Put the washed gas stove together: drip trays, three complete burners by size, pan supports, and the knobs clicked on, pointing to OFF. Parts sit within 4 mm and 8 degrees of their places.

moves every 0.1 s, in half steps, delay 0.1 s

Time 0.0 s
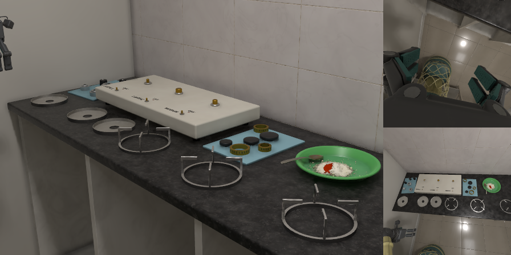C520 R346588644500600500565500424112e344483533

hold
B503500501
B512500503
B523500505
B535500507
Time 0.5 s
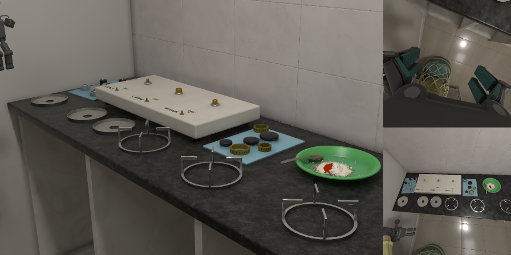C520 R348588647501600501566500425112e345483535

B545500510
B553501512
B560501514
B563501513
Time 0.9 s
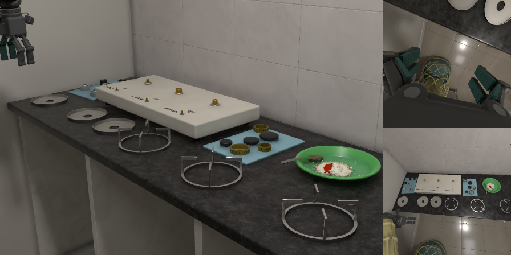C520 R360588664501600501568500427112e359483551

B567501514
R500500500 B567501514
B564501513
B559501512
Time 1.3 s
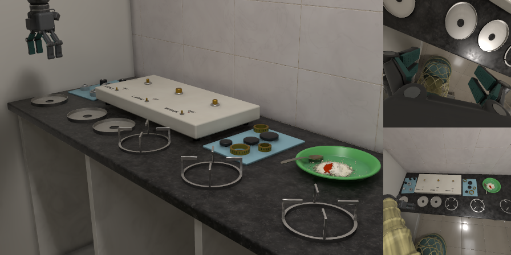C520 R376588689500600500571500430112e380483575

B553501511
B544500509
B534500506
B522500505
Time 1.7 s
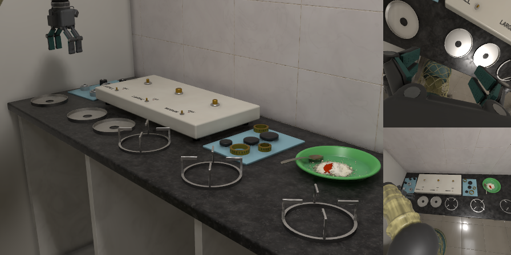C520 R387589708500600500573500432112e395484596

B510500503
hold
hold
hold
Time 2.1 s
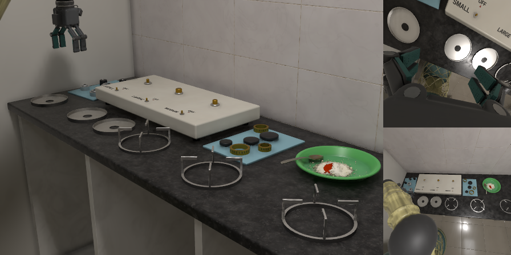C520 R389588711500600500574500432112e399484601

hold
R485510511500494500460
R469524522500486500460
R451544539500478500460
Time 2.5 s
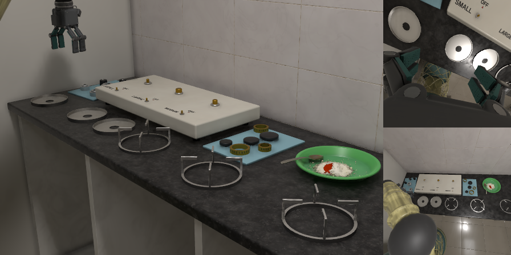C520 R387590713500600501576500435107e399484602

R437556552500472500460e499524574
R430562556500468500460
R428562555500466500463
R428562555501468502500
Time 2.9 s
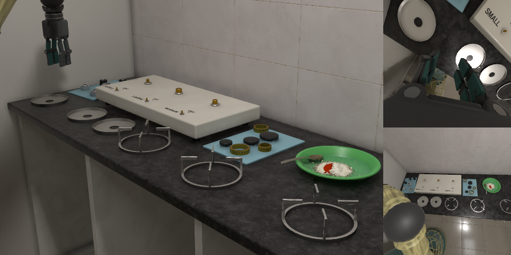C520 R374602723501600500588499452035e398488617

R429562557501468502500e490540584
R429562557501466502500e488544585
R429562557501466502500e483546583
R428562555500468500500e477548582
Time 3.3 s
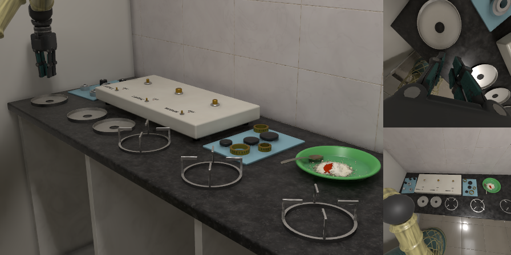C520 R358615736500600500597500476021e395496636

R428562555502468499500e475550581
R430562556503468501500
R432560555501468502500
R447546544501474502500
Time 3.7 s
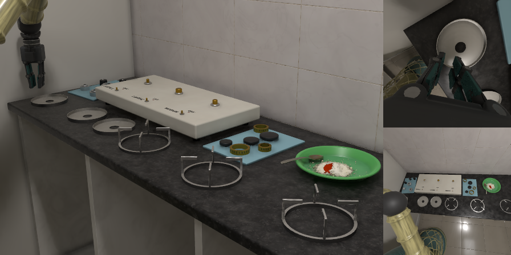C520 R343629748500600500600500500021e389507654

R464530530503482501500
R482514513
hold
R500500500500500500500
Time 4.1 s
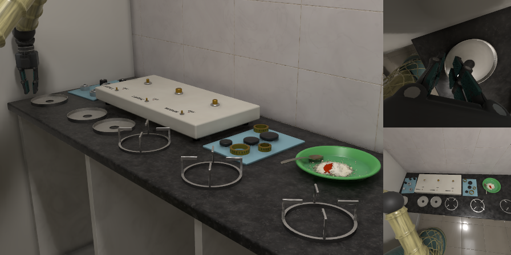C520 R336635753500600500599500510021e385514663

hold
hold
R500510500
R499520498e505512509
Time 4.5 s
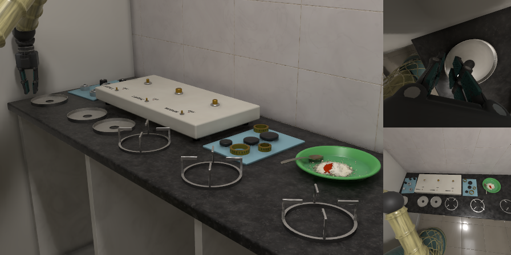C520 R336635753500600500599500511021e385514663

R499532498
R500538500
R499534498
R499524498
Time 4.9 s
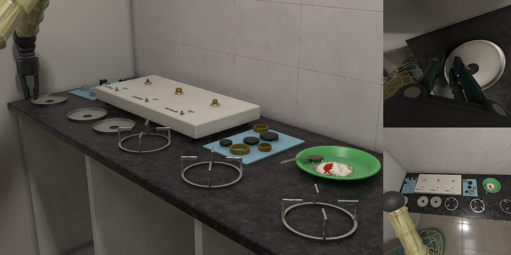C520 R336642753500600500599500511021e385517666

R500512500
R500504500
hold
hold
R500500500500500500479
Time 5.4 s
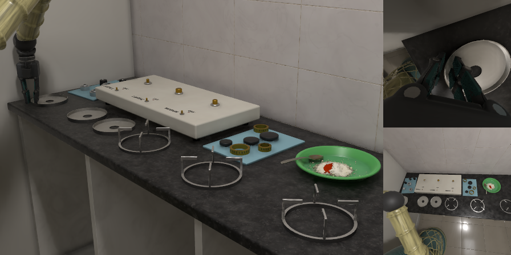C520 R336644753500600500599500511021e385518667

hold
hold
hold
R500496500
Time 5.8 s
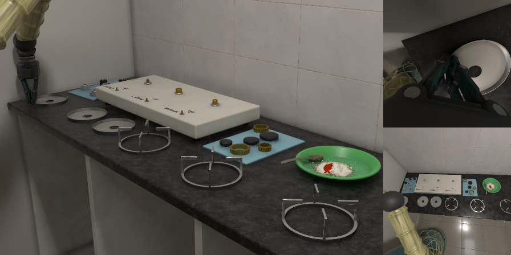C520 R336644753500600500599500511006e385518667

R500480500
R505460502500502500500
R531442503500508500500e520480470
R559434506500514500500e531478462
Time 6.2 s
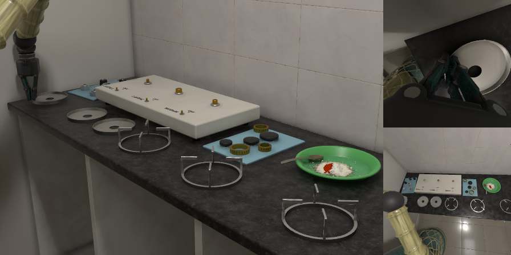C520 R337640753500600500599500510006e385516665

R581438509500520500500e537480460
R588444510499522498500e535484464
R591448510499522498500
R594450511500524500500
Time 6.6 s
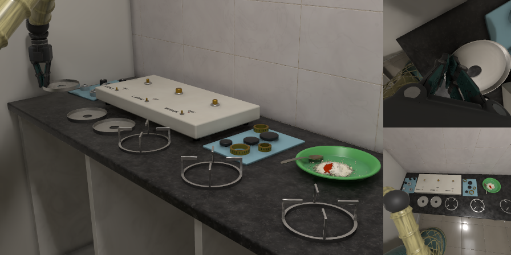C520 R352627755500600500600500497006e392512657

R598460511500524500500
R601470512499524498500
R602478513499526498500e529506481
R604484512501526497500e532512484
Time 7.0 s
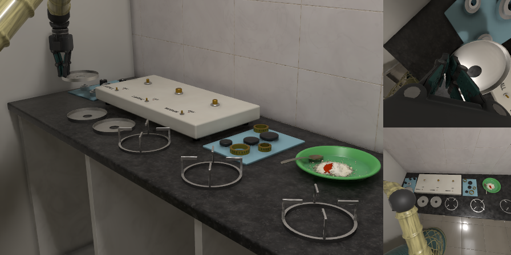C520 R373619757499600500598501479006e399511651

R605488511501526497500
R605488511499526498500
R603488511500526500500
R604492512502526499500
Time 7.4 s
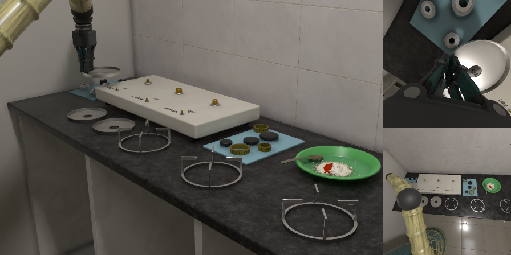C520 R396615759499600500592500460006e405514648

R607498510501526497500e525524500
R605504511499526498500e526532506
R604512512499526498500e524536509
R596516512501526497500e520536511
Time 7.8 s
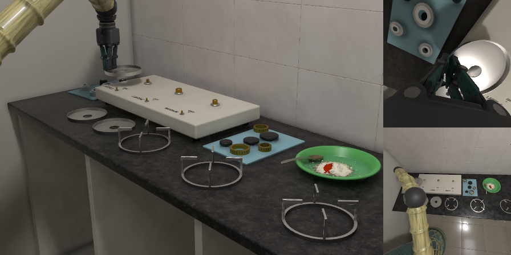C520 R419615761499600500582501443006e411519648

R577514509501520497500
R551508505502512499500
R524504502499506498500
R507502501499502498500
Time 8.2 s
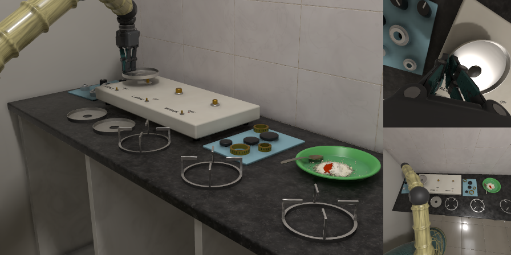C520 R436618763499600500573501431006e415526650

hold
hold
R512502498
R524510498
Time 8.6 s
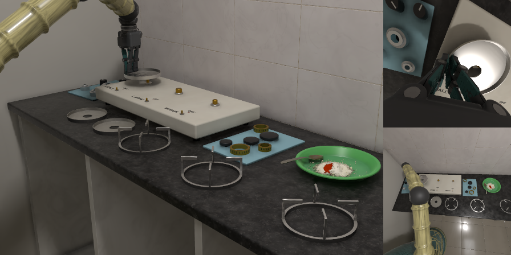C520 R437618763500600500572500431006e415527650

R524520498
R516528500
R506526499
R500520500
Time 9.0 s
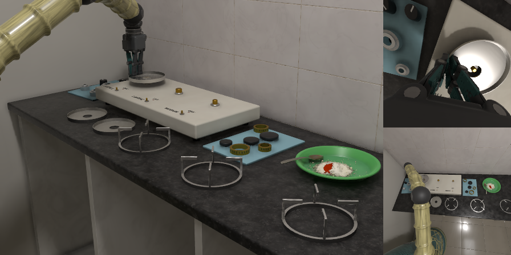C520 R442622763500600500572500431006e417530651

R499516498
R500514500
R500508500
hold
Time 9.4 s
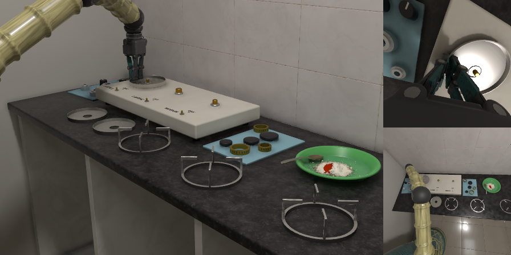C520 R442627763500600500572500431006e417531651

hold
hold
R500500500500500500513
hold
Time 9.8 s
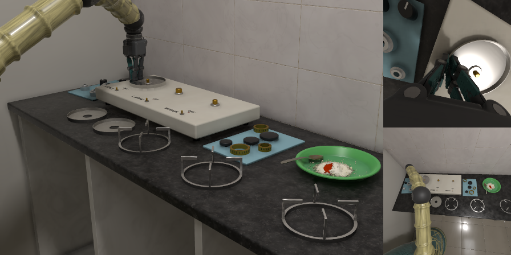C520 R442627763500600500572500431006e417531651

hold
hold
R498496501
R497478499
R494458494500504500500
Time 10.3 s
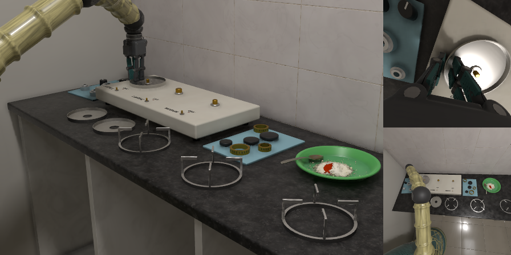C520 R442627763500600500572500431019e417531651

R474454471500516500503e494454469
R453462449500530500500e489434453
R440476435500536500500e482426448
R435486431500540500500e475428452
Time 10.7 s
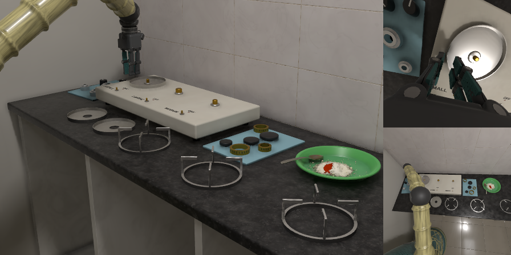C520 R437619757500600500564500423022e415522645

R436494433498540501500e471432457
R438496432498540501500e466436460
R435498431498540501500e462438462
R434504429498540501500e459444464
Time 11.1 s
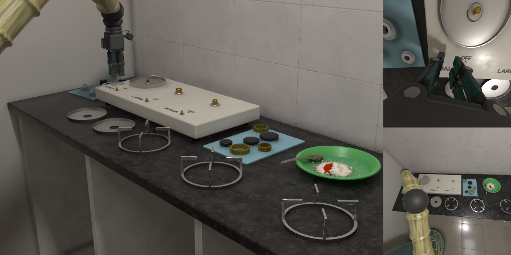C520 R425617745500600500542500409022e409506635

R435518431498540501500e456450472
R439536433498538501500e456460484
R442558439498536501500e459472500
R449572446498530501500e466486517
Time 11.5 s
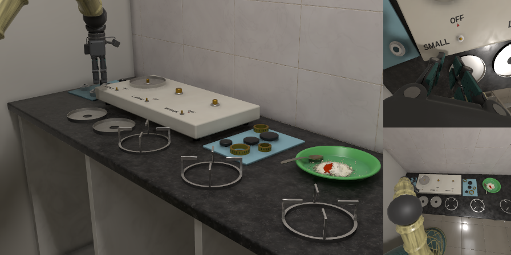C520 R409621728500600501510500401022e399495629

R469570465498520501500e482502524
R487552485e495512524
R497530495500502500500e502510515
R497510499
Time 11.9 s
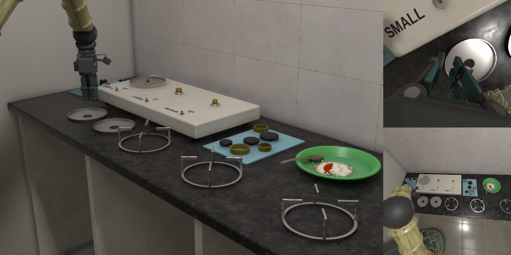C520 R402635720500600500495500400022e394494633

hold
hold
hold
hold
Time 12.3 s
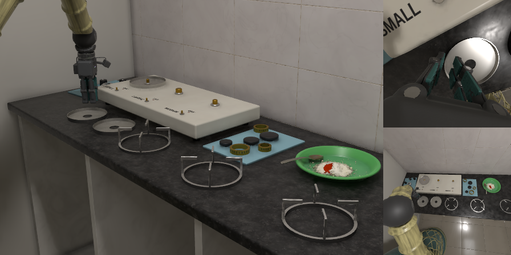C520 R402636720500600500494500400022e395495634

R501498502
hold
hold
hold
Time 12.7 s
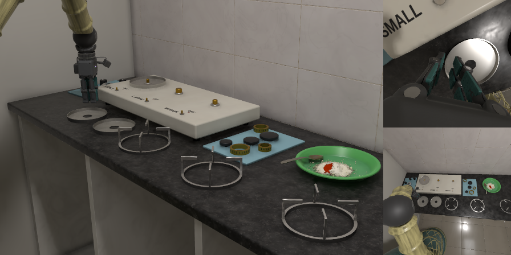C520 R402636720500600500495500400022e395495634

R500516500
R501534502
R501542502
R500538500
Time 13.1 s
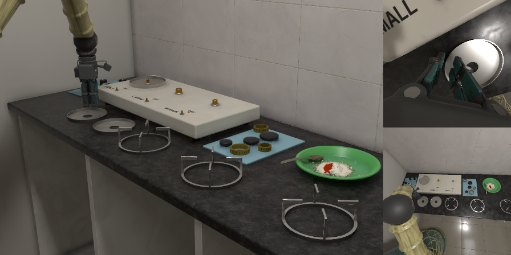C520 R402641721500600500495500400022e395496636

R499522498
hold
hold
R500500500500500500478
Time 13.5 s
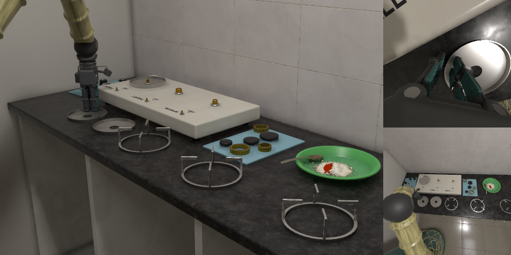C520 R402645720500600500495500400022e395499639

hold
hold
hold
R500496500
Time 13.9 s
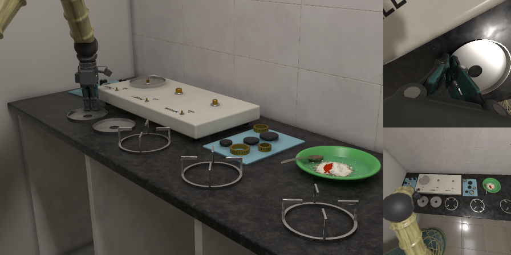C520 R402645720500600500495500400005e395499639

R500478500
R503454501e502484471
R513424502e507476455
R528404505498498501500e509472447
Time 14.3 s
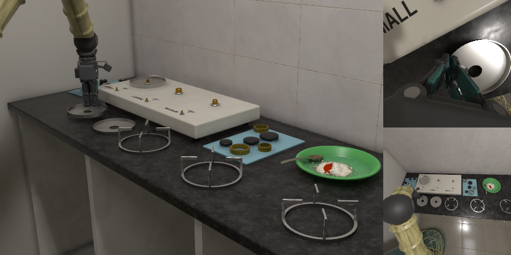C520 R403638721500600500495500400005e395497636

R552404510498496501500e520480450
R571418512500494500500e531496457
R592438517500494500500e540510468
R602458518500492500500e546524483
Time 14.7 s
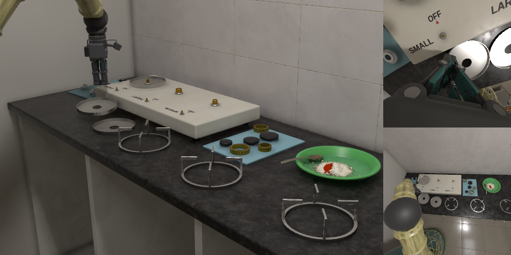C520 R415619723500600500498500400000e399493625

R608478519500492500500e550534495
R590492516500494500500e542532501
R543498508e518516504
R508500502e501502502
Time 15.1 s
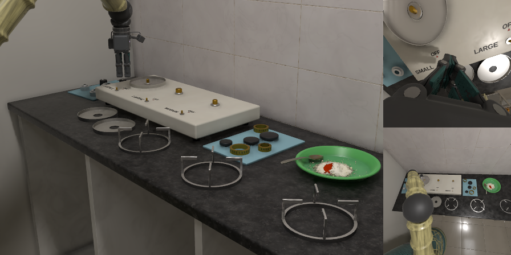C520 R435614726499600500502500400000e409499623

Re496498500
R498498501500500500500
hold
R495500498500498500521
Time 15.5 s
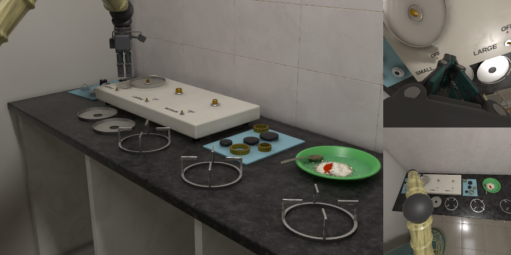C520 R435614726499600500502500400000e409499623

R477502497500494500500
R455506493500490500500
R429512488500484500500
R410520484500478500500e480482497
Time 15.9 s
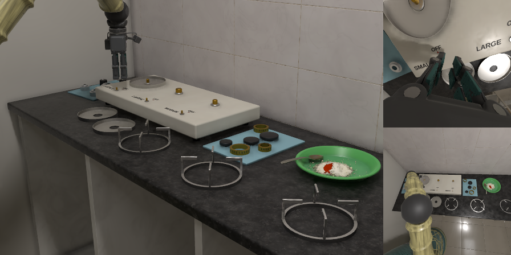C520 R429615725499600500508500400021e408498623

R406534484500476500500e481488504
R414550487500478500500e486496515
R434570489500484500500e492510527
R454576492500490500500e499518535
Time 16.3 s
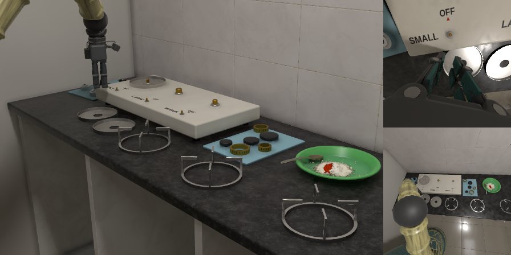C520 R412622722500600500523500403021e404495624

R479564496
R494544497
R500520500
R500504500
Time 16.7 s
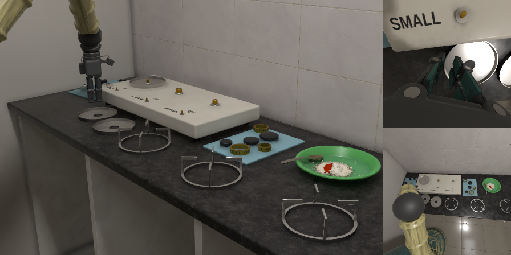C520 R406636721500600500527500404021e404499631

hold
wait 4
R497500499
hold
hold
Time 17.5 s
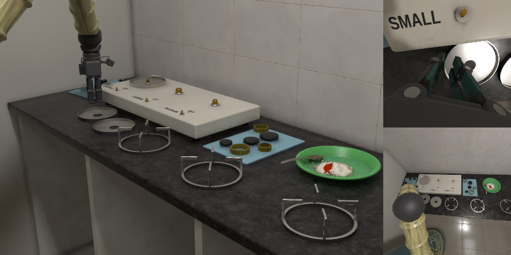C520 R406636721500600500527500404021e404499631

R500514500
R501530502
R499540503
R499536503
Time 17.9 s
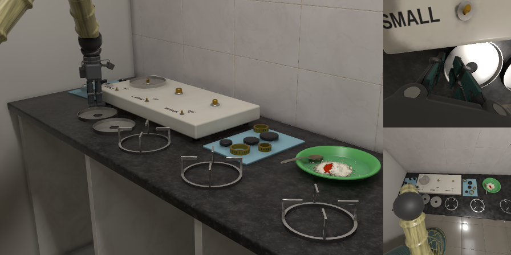C520 R406641721499600500527500404021e404500633

R498520501
hold
hold
R500500500500500500479
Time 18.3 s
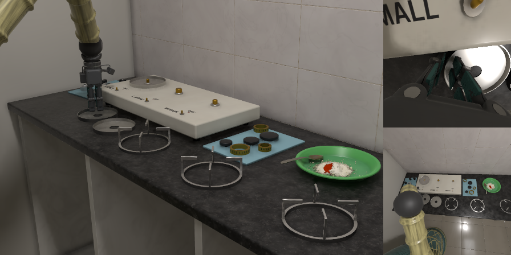C520 R406644721500600500527500404021e404503636

R500500500
hold
hold
R497496499
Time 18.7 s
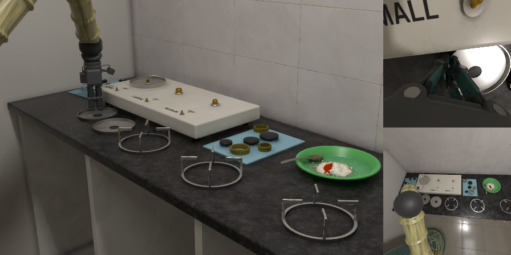C520 R406645721499600500527500404005e404503636

R495478496e502492483
R492454493
R492422493
R498398497
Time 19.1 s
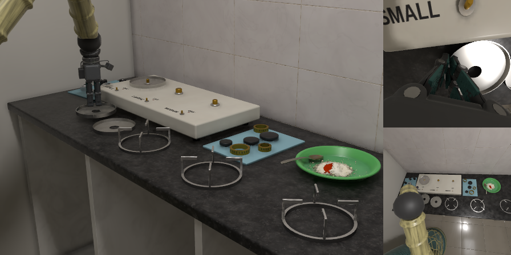C520 R405638720499600500527500404005e404500632

R523398503e504472447
R552412510
R583444517
R602466522
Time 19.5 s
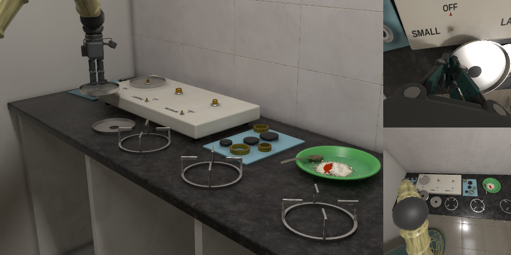C520 R412618721499600500527500404005e404494622

R610482523e547536498
R612488519
R613494516
R613496516
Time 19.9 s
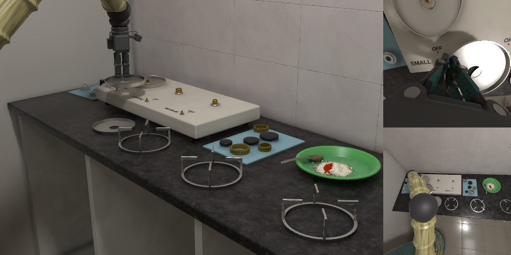C520 R436614725499600500527500404005e413501621

R611500517e542548513
R612506519
R613516516
R606520516
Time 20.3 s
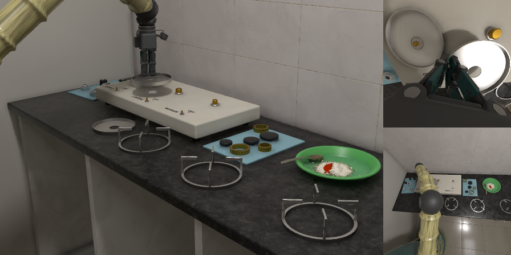C520 R460614729499600499527500404005e422511623

R584518514
R557514511501498497500
R528508505
hold
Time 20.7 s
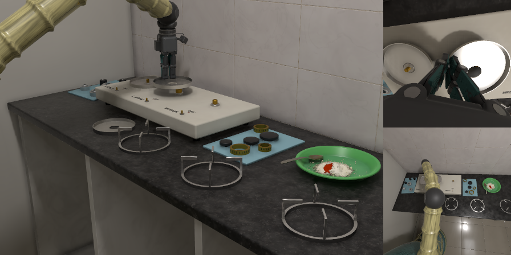C520 R476618731499600500527500404005e428521628

hold
hold
hold
hold
R510504494
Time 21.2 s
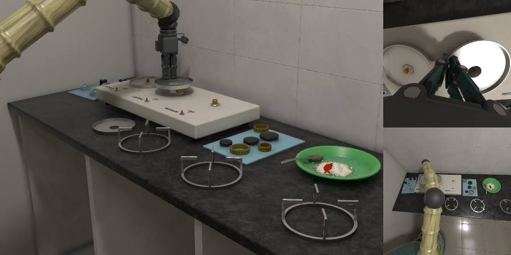C520 R477618731500600500527500404005e428522628

R524510489e517516493
R524520489
R516528491
R505526497
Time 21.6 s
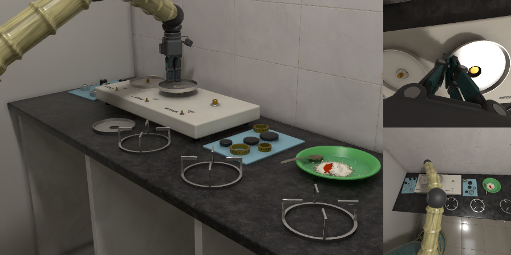C520 R481622729499600500527500404005e430524627

R498520501
R498516501
R499514498
R499508498
